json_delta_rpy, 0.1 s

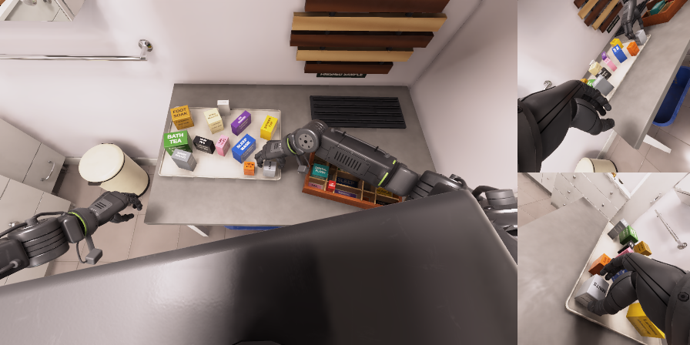R 418 -115 64, 0 0 -100, 36 93 0, 50, tips 13 9 105, 20 71 106, 5 71 105, -8 34 56, -18 33 50. L 323 284 140, 8 -6 -99, -78 61 -10, 12, tips 13 -26 105, 20 -52 105, 6 -51 105, -9 -34 56, -18 -33 50. Base. Head -12 66. Camera 111 -11 727, 40 -8 -91, -20 -98 0

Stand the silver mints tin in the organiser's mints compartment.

{"right": {"little": {"little_x": 0.8, "little_y": -1.0, "little_z": 0.4}}}
